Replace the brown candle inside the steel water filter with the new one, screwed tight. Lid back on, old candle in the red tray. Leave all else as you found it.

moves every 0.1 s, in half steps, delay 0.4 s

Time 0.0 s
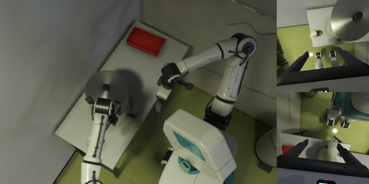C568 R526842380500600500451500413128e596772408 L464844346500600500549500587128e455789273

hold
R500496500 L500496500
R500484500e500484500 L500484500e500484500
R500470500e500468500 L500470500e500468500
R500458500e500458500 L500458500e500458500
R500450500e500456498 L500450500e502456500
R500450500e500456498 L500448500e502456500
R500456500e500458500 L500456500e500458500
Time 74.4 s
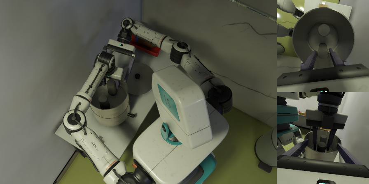C568 R462852411469533411406500533128e542819426 L461865406500600500403500523057e435793336

L498504502500402498500e496496496
L498502502500394500500
L498502502500392500500
L498504502500392500500e500496500
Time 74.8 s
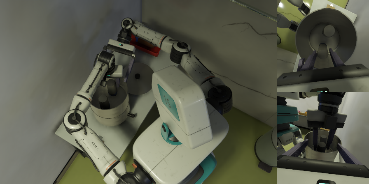C568 R462852411469533411406500533128e542819426 L461866406500600500403500476057e435793336

L496504502498392500500
L498502504500394500500
L500502502500394500500e502496502
L498502502500392500500
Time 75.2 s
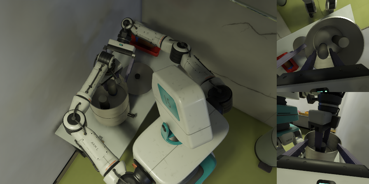C568 R462852411469533411406500533128e542818426 L461866406500600500443500418057e435792336

L498502504500392498500
L498504502500392498500e498496498
L498504502498392500500
L498502502498392500500
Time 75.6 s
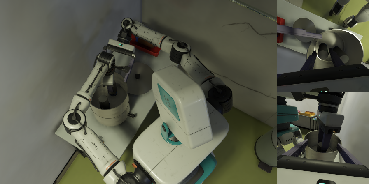C568 R462852411469533411406500533128e541818426 L461865406499600500520501402057e435792336

L498504502500394500500e502496502
L498502502500394500500
L498502502500392498500
L498504502500392498500e500492500
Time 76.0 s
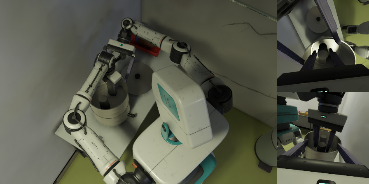C568 R462852411469533411406500533128e541818426 L461865406500600500585500447057e435791336

L498504502500392500500
L498502504500392500500
L498502504500394498500
L498502502500394498500e500492500
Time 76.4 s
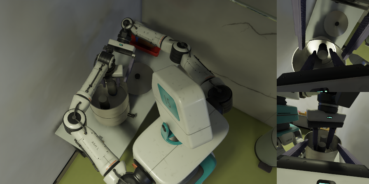C568 R462852411469533411406500533128e542819426 L461866406500600500597500525057e435790336

L498502502498392500500
L498504502498392500500
L498504502500392498500e500492500
L498502502502392498500
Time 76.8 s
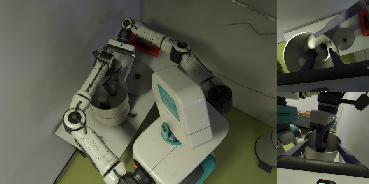C568 R462852411469533411406500533128e542819426 L461865406500600500549500587057e435789336

L498502502500392500496
L498502504498394500500
L498502504500400500500e502492500
L498504502500438500500
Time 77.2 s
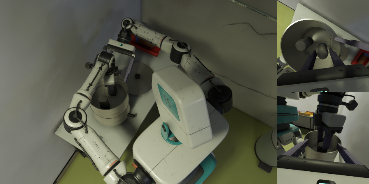C568 R462852411469533411406500533128e542819426 L461865406500600500469500595057e436787336

L498504502500478500496
hold
L498502502500504500496
L496504502500516498500
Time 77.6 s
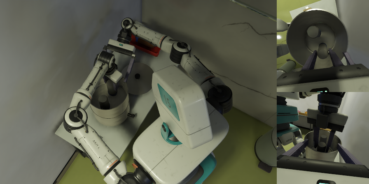C568 R462852411469533411406500533128e541819426 L461865406500600500417500556053e436786337

L498506502500534498496
L498506502500566500500
L496506502498596500500e500502498
L496506502500608500500
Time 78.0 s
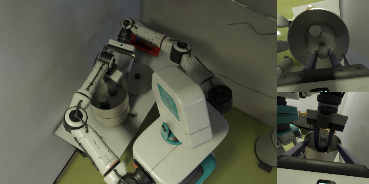C568 R462852411469533411406500533128e542819426 L461866406500600500419500558045e436787337

L496506502500610500500
L496506504500612500500
L496506504500612502500e500506500
L496506504500610500500
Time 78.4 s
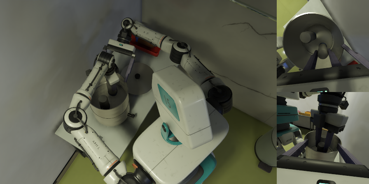C568 R462852411469533411406500533128e541819426 L461866406500600500469500595045e436788336

L496506504500610500500e500502500
L496504504500610500500
L495504505500610500500
L497504506502610500500e498504498
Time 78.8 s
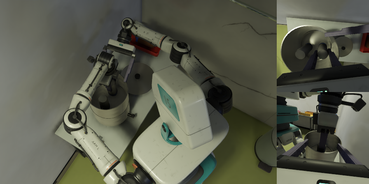C568 R462852411469533411406500533128e541819426 L461866406500600500549500587045e435790336

L497504506502610500500
L497504506502610500500
L497504506502612500500e500504502
L499504506502612500500
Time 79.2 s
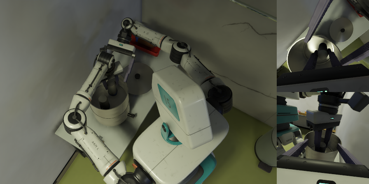C568 R462852411469533411406500533128e542819426 L461866406500600500597500523045e435791336

L499504506502610500500e498500498
L499504506500610500500
L499504506500610500500
L500504504500610498500e498502498
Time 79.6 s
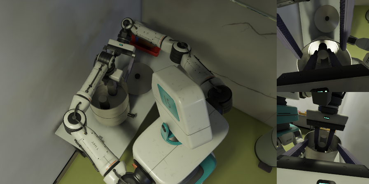C568 R462852411469533411406500533128e542819426 L461866406500600500582500443045e435792336

L500502504500610498500
L502502504500610498500
L502502504500610498500e502502502
L502502502500610498500
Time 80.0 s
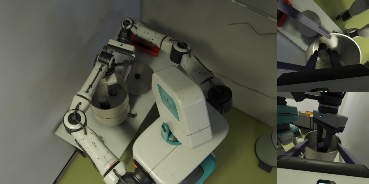C568 R462852411469533411406500533128e542819426 L461866406500600500514500401045e435792336

L500502502500610498500
L500502502500610498500e500502502
L500502502500610500500
L500502502500610500500
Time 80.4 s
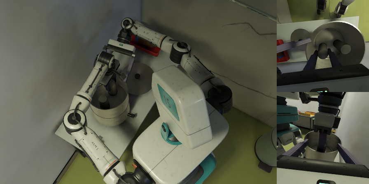C568 R462852411469533411406500533128e542819426 L461866406499600500436500423045e435793336

L500502502498602500500e500502500
L498502502498564500500
L498502502500524500500
hold
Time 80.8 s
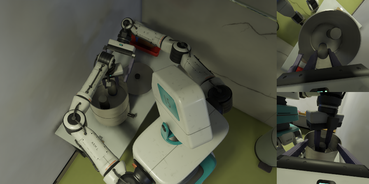C568 R462852411469533411406500533128e542819426 L461866406500600500400500495045e435794336

hold
L498502502498500500511
hold
hold
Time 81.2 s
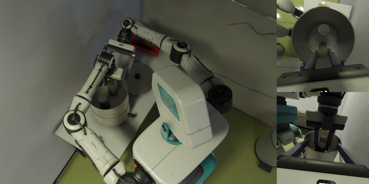C568 R462852411469533411406500533128e541818426 L461866406500600500403500524045e435794336

hold
hold
hold
hold
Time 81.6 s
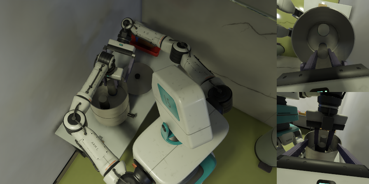C568 R462852411469533411406500533128e541818426 L461866406500600500403500524045e435794336

hold
hold
hold
L498502502500494500500
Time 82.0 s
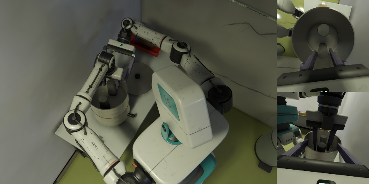C568 R462852411469533411406500533128e541818426 L461866406500600500403500524056e435794336

L498502502500472500500
L498504502500444500500e496498498
L498504502500418498500
L498502502500402498500e498496500
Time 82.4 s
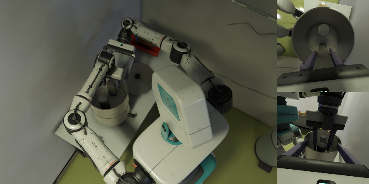C568 R462852411469533411406500533128e541818426 L461866406500600500402500522056e435794336

L496502502500394500500
L496502504500392500500
Re510510503 L498504502500392500500e502496502
L498504502498394500500
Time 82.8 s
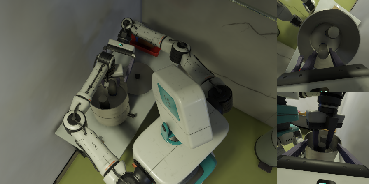C568 R462852411469533411406500533128e541818426 L461866406500600500406500466056e435793336

L500502502500394500500
Re510508503 L498502504500392500500e500494500
L498504502500392498500
L498502504500392498500
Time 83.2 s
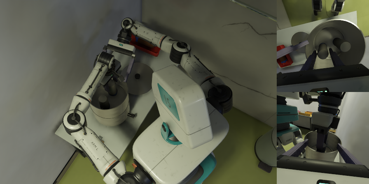C568 R462852411469533411406500533128e541818426 L461866406500600500459500409056e435793336

L498502502498394500500e504494502
L498502502498394500500
L498502504500392500500
L496504502500392500500e500496500
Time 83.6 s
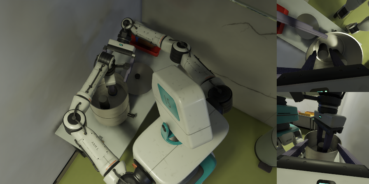C568 R462852411469533411406500533128e542818426 L461866406500600501539501408056e435792336

L498504502500392500500
L498502502500392498500
L498502502500394498500e498494498
L498504502498394500500
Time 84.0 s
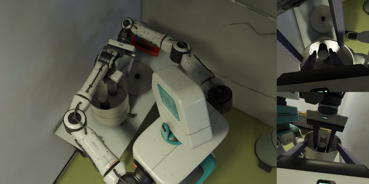C568 R462852411469533411406500533128e542818426 L461866406499600500597501474056e435791336

L500502504498392500500
L498502502500392498500e498494498
L498502502500394500500
L498502502500394500500
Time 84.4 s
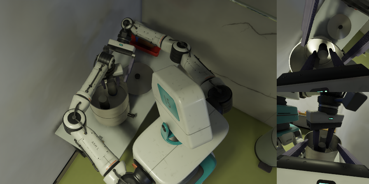C568 R462852411469533411406500533128e541818426 L461866406500600500585501552056e435790336

L498504502500392500500e502494502
L496504502500392500500
L498502504500392498500
L498502502500392498496e500492500
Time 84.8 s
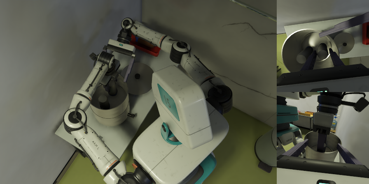C568 R462852411469533411406500533128e541818426 L461866406500600500531500595056e436790337

L498504502500392500500
L500502504500402500500
L498502504500438500500
hold
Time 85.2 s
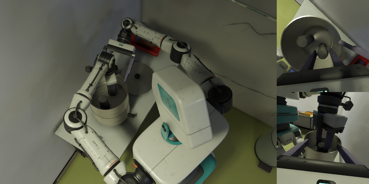C568 R462852411469533411406500533128e542818426 L461866406500600500452500587056e436788337

hold
hold
L498504502500516498500
L498506502500536498496
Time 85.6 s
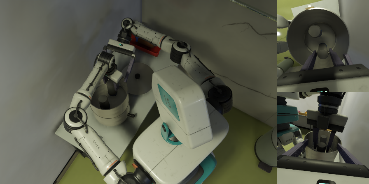C568 R462852411469533411406500533128e542818426 L461866406500600500417500555056e436788337

L498506502500566500500e500500500
L498504502500594500496
L500502502498608500500
L498502504500610500496e502506504
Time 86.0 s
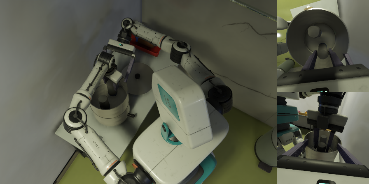C568 R462852411469533411406500533128e542818426 L461866406500600500425500566048e435788336

L498502504500610500500
L498502504500610500500
L498502504500610500500e500504500
L498502504500610500500
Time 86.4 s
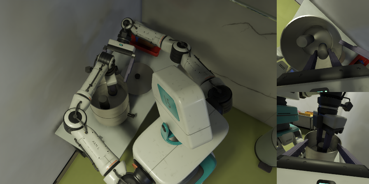C568 R462852411469533411406500533128e542818426 L461867406500600500491500600045e435789336

L498502504500608500500
L498502504500608500500e502500502
L498502504500610500500
L498502504500610500500
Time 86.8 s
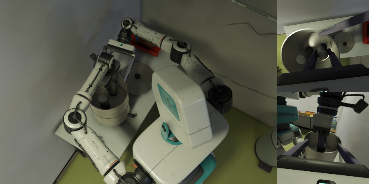C568 R462852411469533411406500533128e541818426 L461867406500600500567500574045e435791336

L497500506500610500500e500498498
L497500506500610500500
L500500504500610500500
L500500504500610500500
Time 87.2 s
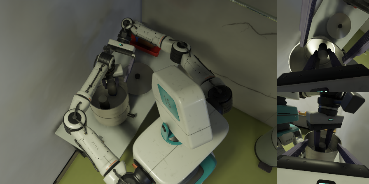C568 R462852411469533411406500533128e542818426 L461867406500600500600500491045e435792336

L500500504500610500500e502498502
L500500504500610500500
L500500504500610500500
L500500504500610500500e502500502
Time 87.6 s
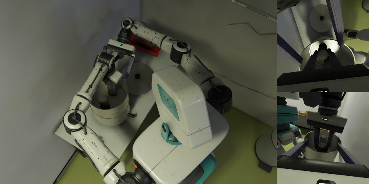C568 R462852411469533411406500533128e542818426 L461867406500600500568500427045e435793336

L500500504500610500500
L500500504500610500500
L500500504500610500500e502502500
L500498504500610500500
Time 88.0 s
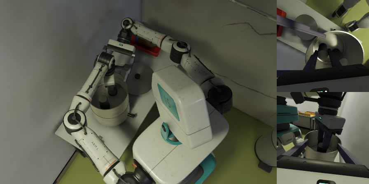C568 R462852411469533411406500533128e542818426 L461867406500600500493500400045e435793336

L500498502500610500500e500496500
L500498502500610500500
L500498502500610500500
L498498502500602500500e500500500
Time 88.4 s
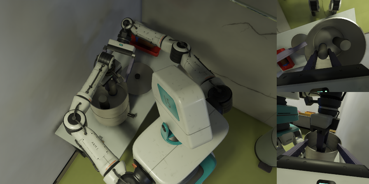C568 R462852411469533411406500533128e542818426 L461867406500600500422500438045e435794336

L498498502500564500500
L498498502500524500500
hold
hold
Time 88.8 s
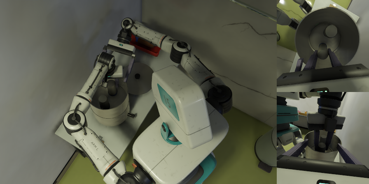C568 R462852411469533411406500533128e542818426 L461867406500600500401500514045e435794336

hold
hold
L498496502
hold
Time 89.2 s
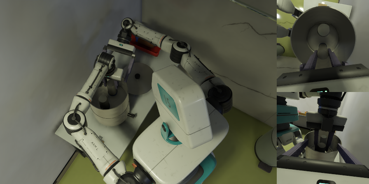C568 R462852411469533411406500533128e542818426 L461867406500600500403500524045e435794336

hold
L498496502500500500511
hold
hold
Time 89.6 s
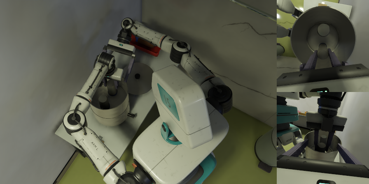C568 R462852411469533411406500533128e542818426 L461867406500600500403500524045e435794336

hold
hold
hold
hold
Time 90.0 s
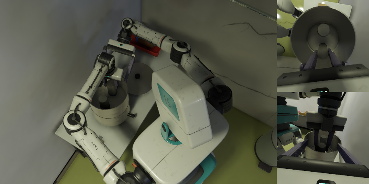C568 R462852411469533411406500533128e542818426 L461867406500600501403500524056e435794336

hold
hold
hold
L498504502498484500500
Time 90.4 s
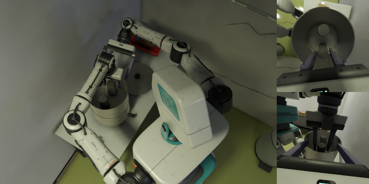C568 R462852411469533411406500533128e541818426 L461866406500600500403500524056e435793336

L498502502500458500500
L500502504500430498500e498498500
L498502504500408498500
L498502502500396500500e504494502
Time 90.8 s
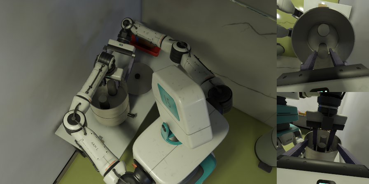C568 R462852411469533411406500533128e541818426 L461866406500600500402500519056e435794336

L498504502500392500500
L498502502500392500500
L498502502500392500500e502498502
L498504502498392500500
